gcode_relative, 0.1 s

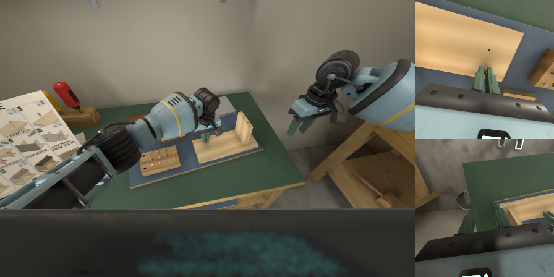R 450 -301 201, 0 1 -100, -32 95 1, 40. L 533 9 53, 2 3 -100, -31 95 2, 6. Base. Head 0 50. Camera 95 0 584, 64 0 -77, 0 -100 0

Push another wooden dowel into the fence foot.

T2 G91 G1 X0.0 Y0.0 Z0.5 A0.4 B0.0 C0.0 S16.1
